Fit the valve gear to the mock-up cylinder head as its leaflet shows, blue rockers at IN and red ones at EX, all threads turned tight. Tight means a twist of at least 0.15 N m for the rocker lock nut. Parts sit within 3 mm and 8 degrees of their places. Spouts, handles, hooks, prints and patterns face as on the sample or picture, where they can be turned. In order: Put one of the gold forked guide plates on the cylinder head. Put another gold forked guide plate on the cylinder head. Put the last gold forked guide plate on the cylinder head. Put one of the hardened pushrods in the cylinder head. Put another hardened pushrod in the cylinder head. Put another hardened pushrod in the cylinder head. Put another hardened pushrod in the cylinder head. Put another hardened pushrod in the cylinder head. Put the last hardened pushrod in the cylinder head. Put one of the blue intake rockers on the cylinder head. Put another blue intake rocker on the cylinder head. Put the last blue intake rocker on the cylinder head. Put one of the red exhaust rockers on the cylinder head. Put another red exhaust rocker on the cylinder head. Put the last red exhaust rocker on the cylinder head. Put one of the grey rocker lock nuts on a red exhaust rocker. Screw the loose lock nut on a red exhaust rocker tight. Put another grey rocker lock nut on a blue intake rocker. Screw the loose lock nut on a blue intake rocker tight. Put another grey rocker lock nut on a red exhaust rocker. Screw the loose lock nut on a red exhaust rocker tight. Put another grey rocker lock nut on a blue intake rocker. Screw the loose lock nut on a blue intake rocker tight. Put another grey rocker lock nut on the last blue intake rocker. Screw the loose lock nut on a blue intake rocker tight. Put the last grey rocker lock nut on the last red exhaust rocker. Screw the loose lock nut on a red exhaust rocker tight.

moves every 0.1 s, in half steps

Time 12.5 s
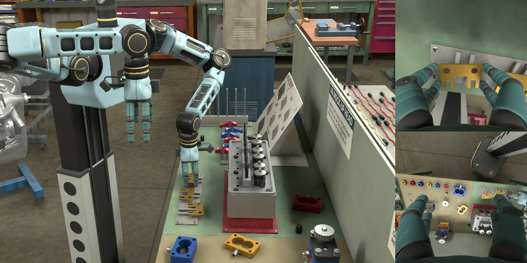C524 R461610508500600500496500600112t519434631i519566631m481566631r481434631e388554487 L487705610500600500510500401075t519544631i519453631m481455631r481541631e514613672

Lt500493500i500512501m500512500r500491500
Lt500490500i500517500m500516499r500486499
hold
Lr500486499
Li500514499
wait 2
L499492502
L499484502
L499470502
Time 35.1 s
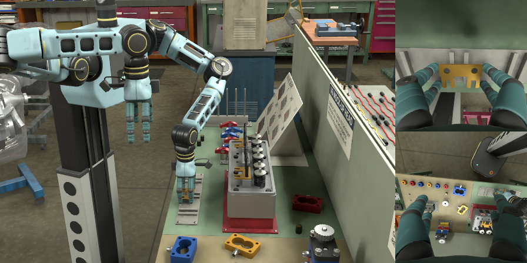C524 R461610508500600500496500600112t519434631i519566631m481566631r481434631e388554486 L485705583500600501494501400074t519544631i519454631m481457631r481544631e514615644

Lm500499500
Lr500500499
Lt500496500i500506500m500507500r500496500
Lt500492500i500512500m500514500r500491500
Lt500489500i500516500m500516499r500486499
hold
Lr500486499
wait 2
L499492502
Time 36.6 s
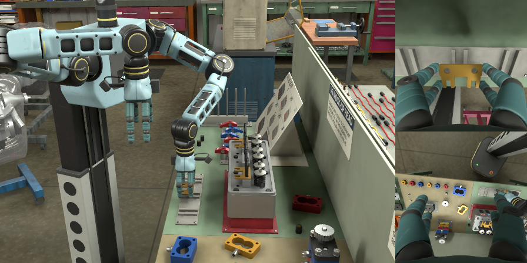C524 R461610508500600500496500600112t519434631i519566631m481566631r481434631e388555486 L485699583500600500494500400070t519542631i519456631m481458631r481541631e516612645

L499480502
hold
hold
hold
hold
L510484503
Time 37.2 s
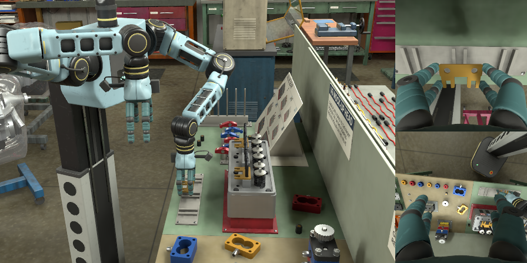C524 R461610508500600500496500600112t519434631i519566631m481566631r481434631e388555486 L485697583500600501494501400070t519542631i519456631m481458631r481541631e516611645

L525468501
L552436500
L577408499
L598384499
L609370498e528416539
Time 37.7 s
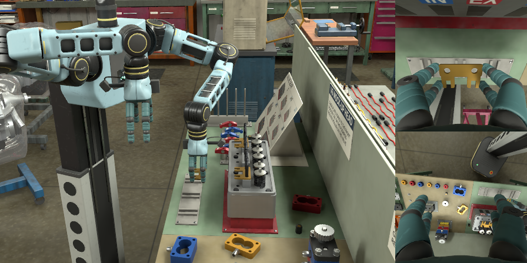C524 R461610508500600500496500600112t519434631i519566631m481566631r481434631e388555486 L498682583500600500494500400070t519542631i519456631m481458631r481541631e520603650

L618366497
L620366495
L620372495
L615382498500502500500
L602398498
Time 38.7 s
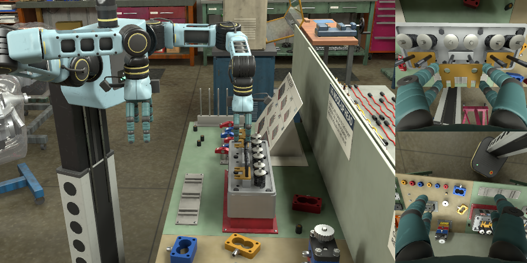C524 R461610508500600500496500600112t519434631i519566631m481566631r481434631e388555486 L532647581500600499493499400070t519542631i519456631m481458631r481541631e524584657

hold
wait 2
L498506501
L498512501502502499500
L499520502
L499526502
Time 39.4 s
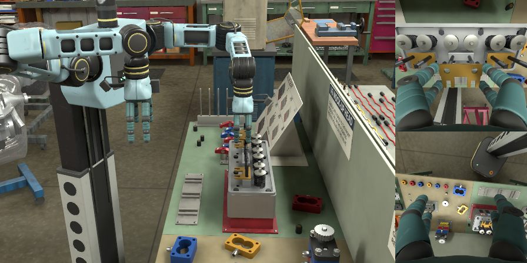C524 R461610508500600500496500600112t519434631i519566631m481566631r481434631e388555486 L532649581500600500493500400070t519542631i519456631m481458631r481541631e524584656

L499534502
L499542502
L498556501
L497568503
L497572503
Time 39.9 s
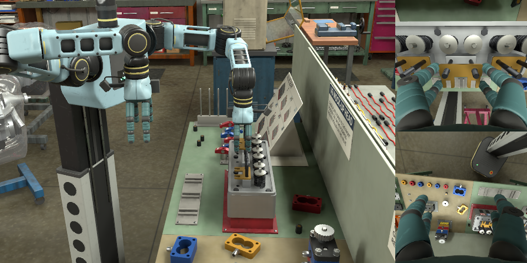C524 R461610508500600500496500600112t519434631i519566631m481566631r481434631e388555486 L532658581500600501492501400070t519542631i519456631m481458631r481541631e523588655

L499568504
L499552504
L499534502
hold
L498506501
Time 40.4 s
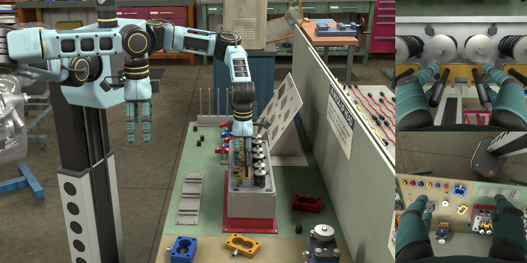C524 R461610508500600500496500600112t519434631i519566631m481566631r481434631e388555486 L532668581500600501492501400070t519542631i519456631m481458631r481541631e523593654

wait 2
Lt500495500i500507500m500507500r500493500
Lt499500500i500499500m500499500r500499500
Lt500502500i500498500m500498500r500502500
Lt500504500i500496500m500496500r500504500
Lt500510500i500490500m500490500r500512500
Lt500510500i500491500
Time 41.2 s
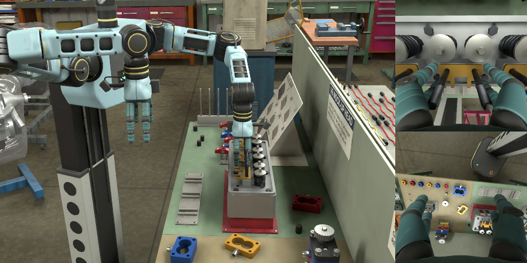C524 R461610508500600500496500600112t519434631i519566631m481566631r481434631e388555486 L532668581500600501492501400080t518548631i519451631m481453631r481546631e523593654

Lt500506500i500496500m500494500r500507500
hold
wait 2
L499486502
L499472504
L499446502
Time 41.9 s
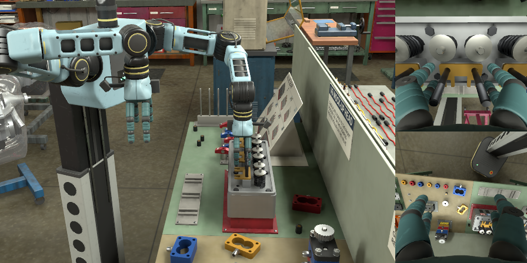C524 R461610508500600500496500600112t519434631i519566631m481566631r481434631e388555486 L532667581500600501492501400091t518554631i519447631m481447631r481553631e523592654

L498424501
L499406502e505454506
L497402503
L499416504
L497438503
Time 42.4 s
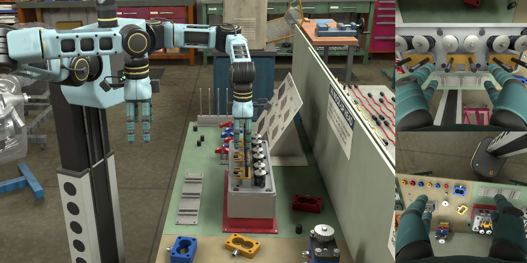C524 R461610508500600500496500600112t519434631i519566631m481566631r481434631e388555486 L532650581501600500492500400091t518554631i519447631m481447631r481553631e524584656

L499464502
L499482502
hold
hold
hold
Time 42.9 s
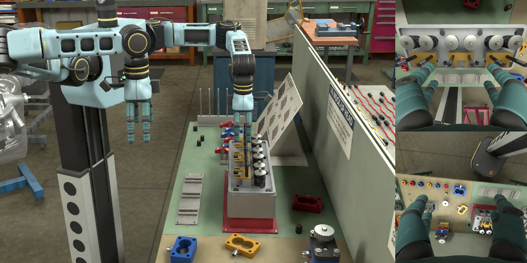C524 R461610508500600500496500600112t519434631i519566631m481566631r481434631e388555486 L532646581500600501492501400091t518554631i519447631m481447631r481553631e524583656

L496498522t500494500i500506500m500505500r500494500
L495498546500498500500t500488500i500512500m500511500r500488500
L491496589500496500500t500488500i500512500m500511500r500488500
L486496627500494500500t500488500i500512500m500511500r500488500
L479496658500492500500t500488500i500512500m500511500r500488500
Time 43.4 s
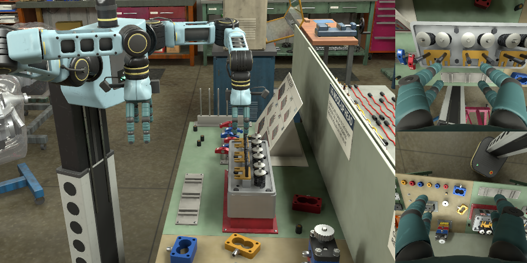C524 R461610508500600500496500600112t519434631i519566631m481566631r481434631e388555486 L531645594501600500494500400062t518538631i519460631m481459631r481539631e523582667

L476498676500492500500t500488500i500512500m500511500r500488500
R497498503 L472500683502492501500t500488500i500512500m500512500r500488500
L469502685502492501500t500488500i500512500m500512500r500488500
L466506684501492502500t500489500i500512500m500513500r500488500
L464508683501492502500t500495500i500506500m500508500r500494500
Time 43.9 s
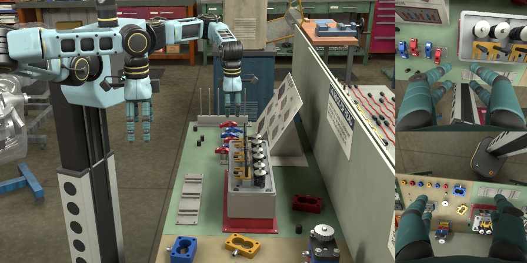C524 R461610508500600500496500600112t519434631i519566631m481566631r481434631e388555486 L526646630501600500500500400026t518520631i519477631m481477632r481522631e506582700

L462512683501492502500t500496500i500506500m500506500r500494500
L459516684502492501500t500496499i500506498m500506498r500494498
Re504498501 L457516683502492501500t500488496i500517494m500517494r500483494e312500581
L455516683502490501500t501500500i500501500m500501500r500499500e309500557
L454518680502490501500t500503501e311500533
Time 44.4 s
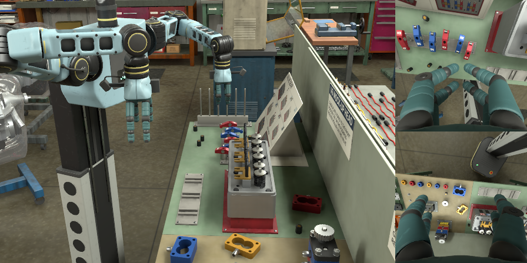C524 R461610508500600500496500600112t519434631i519566631m481566631r481434631e388555486 L519649666501600499506499400010t519514630i519487629m481487629r481512629e471582721

L452518680502492501500t500506502e323494513
L450518681502492501500m500497501r500504501e339490495
L446518680502492501500e355486483
L444518679502492501500e380488476
L441516681504492501500e401488474
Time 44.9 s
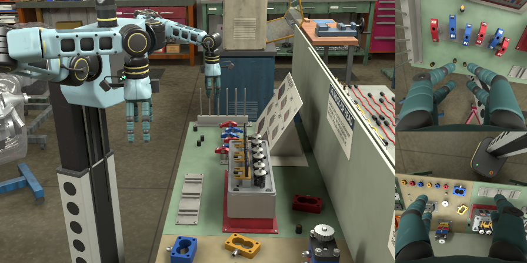C524 R461610508500600500496500600112t519434631i519566631m481566631r481434631e388555486 L509653701501600499511499401019t519518631i519482631m481482631r481518631e439581722

L441516681504492501500e420490475
L440516678502492501500e438498478
L439518676502492501500e457502483
L439518668502492501500
L443516648502492501500e493484496
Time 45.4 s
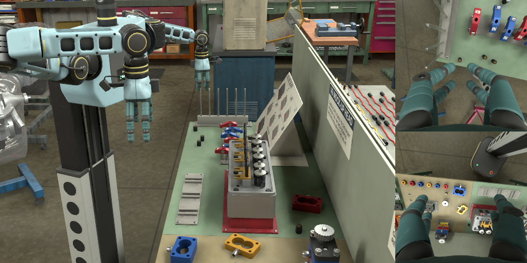C524 R461610508500600500496500600112t519434631i519566631m481566631r481434631e388554486 L498656735500600499517499401019t519518631i519482631m481482631r481518631e427580718

L452512623e504484501
L464506589504496501500e506482502
L476502560e502496501
Le502496501
L494500513502498499500
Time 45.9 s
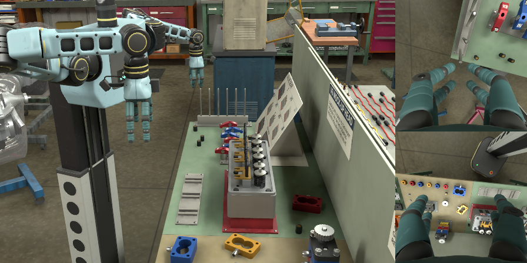C524 R461610508500600500496500600112t519434631i519566631m481566631r481434631e388555486 L492657750500600500519500402019t519518631i519482631m481482631r481518631e428578718

L497500503
hold
L498500499500500500500
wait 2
L500508500
L500518500
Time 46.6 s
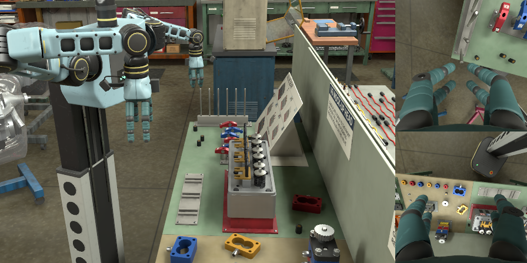C524 R461610508500600500496500600112t519434631i519566631m481566631r481434631e388555486 L492658751500600500520500402019t519518631i519482631m481482631r481518631e428578718

L500536500e515500506
L500548500e521492508
L498546499
L499536498
L498520499
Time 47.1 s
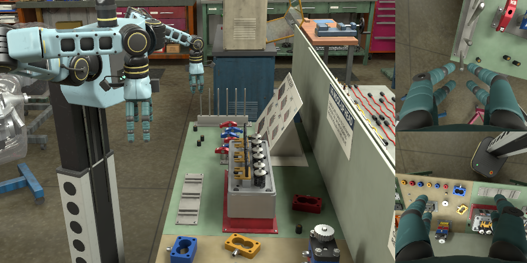C524 R461610508500600500496500600112t519434631i519566631m481566631r481434631e388555486 L492666751500600500520500402019t519518631i519482631m481482631r481518631e431578719

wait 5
L501500498
hold
hold
L499498498
L499498498
hold
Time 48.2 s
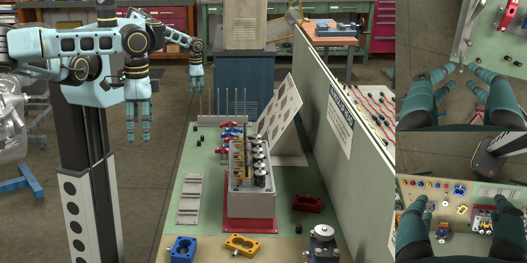C524 R461610508500600500496500600112t519434631i519566631m481566631r481434631e388555486 L492667750500600500519500402019t519518631i519482631m481482631r481518631e431578719

hold
Lt500495500i500505500m500505500r500495500
hold
Lt500495500i500505500m500505500
Lt500495500i500505500m500505500r500495500
Lt500495500i500505500m500505500r500495500
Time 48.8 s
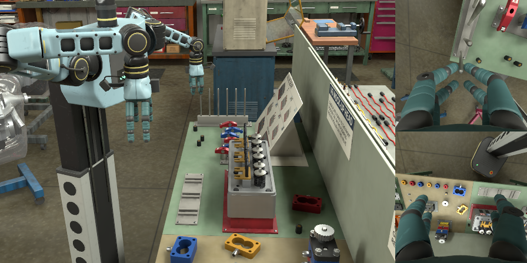C524 R461610508500600500496500600112t519434631i519566631m481566631r481434631e388555486 L492667750500600500520500402007t519511631i519488631m481489631r481512631e431578719

Lt500495500i500505500m500505500r500495500
Lt500500499i500500499m500505500r500495500
Lt500501499i500500499m500505500r500495500
Lt500498500i500503499m500501500r500499500
Lt500494498i500508497m500505497r500495497
Lt500491497i500513495m500510495r500490495
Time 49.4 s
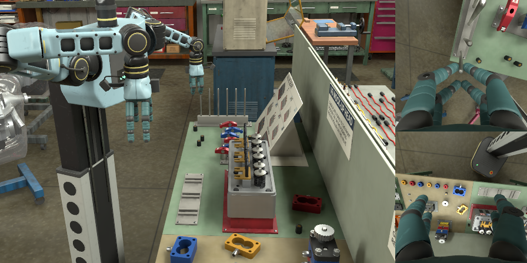C524 R461610508500600500496500600112t519434631i519566631m481566631r481434631e388555486 L492667750500600500520500402004t519510631i519489631m481493631r481507631e431578719

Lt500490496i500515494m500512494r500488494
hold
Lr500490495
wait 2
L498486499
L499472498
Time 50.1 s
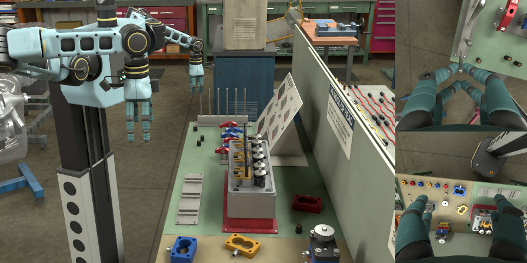C524 R461610508500600500496500600112t519434631i519566631m481566631r481434631e388555486 L492666750500600500520500402003t519509631i519490631m481494630r481506630e431578719

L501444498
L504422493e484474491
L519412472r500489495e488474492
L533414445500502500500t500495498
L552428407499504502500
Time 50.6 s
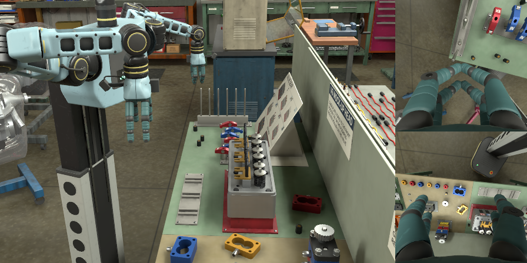C524 R461610508500600500496500600112t519434631i519566631m481566631r481434631e388555486 L495651746500600500519500402000t519505630i519494630m481494630r481506630e428573718

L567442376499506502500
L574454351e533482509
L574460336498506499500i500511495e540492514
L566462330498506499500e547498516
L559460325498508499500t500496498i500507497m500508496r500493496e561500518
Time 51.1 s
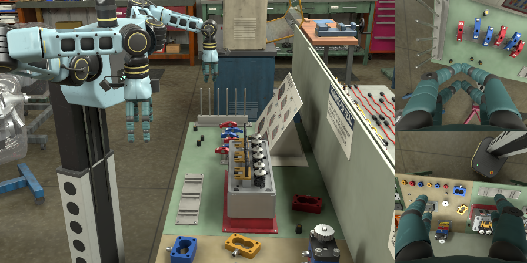C524 R461610508500600500496500600112t519434631i519566631m481566631r481434631e388554486 L509642716500600501515501401000t519505630i519494630m481494630r481506630e434569719

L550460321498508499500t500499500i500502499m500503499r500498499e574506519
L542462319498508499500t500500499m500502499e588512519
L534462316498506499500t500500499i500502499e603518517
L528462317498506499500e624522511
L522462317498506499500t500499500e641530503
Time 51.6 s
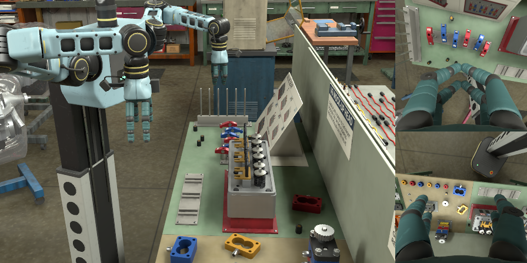C524 R461610508500600500496500600112t519434631i519566631m481566631r481434631e388555486 L517635681500600501511501401000t519507630i519493630m481494631r481507630e452571723

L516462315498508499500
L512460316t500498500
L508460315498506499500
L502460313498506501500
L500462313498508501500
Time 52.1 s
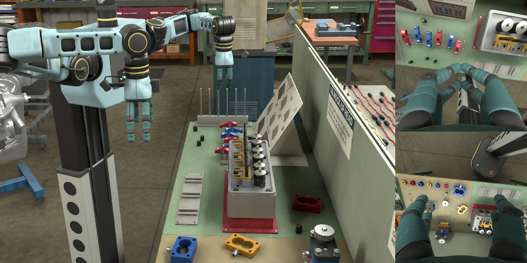C524 R461610508500600500496500600112t519434631i519566631m481566631r481434631e388555486 L520627644500600501506501400000t519507630i519493630m481494631r481507630e487579716

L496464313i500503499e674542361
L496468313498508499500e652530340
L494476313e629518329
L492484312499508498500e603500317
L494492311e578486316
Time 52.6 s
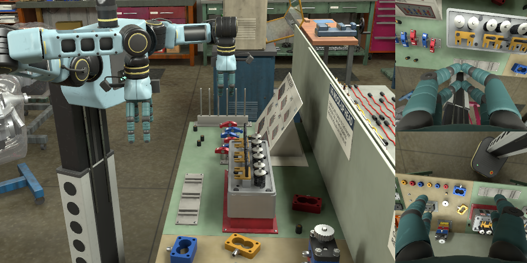C524 R461610508500600500496500600112t519434631i519566631m481566631r481434631e388555486 L520622607499600501501501400000t519507630i519493630m481494631r481507630e517586685

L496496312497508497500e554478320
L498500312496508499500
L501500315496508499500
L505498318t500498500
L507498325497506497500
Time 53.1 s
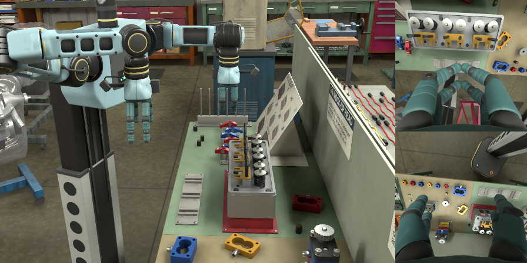C524 R461610508500600500496500600112t519434631i519566631m481566631r481434631e388555486 L520622570499600501497501400000t519507631i519493630m481494631r481507630e523582648

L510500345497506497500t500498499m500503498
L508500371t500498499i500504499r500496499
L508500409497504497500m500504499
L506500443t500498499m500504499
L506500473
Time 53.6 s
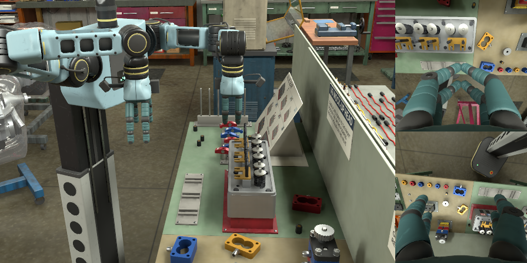C524 R461610508500600500496500600112t519434631i519566631m481566631r481434631e388555486 L521622548499600501494501400000t519506631i519493631m481494631r481507631e517579624

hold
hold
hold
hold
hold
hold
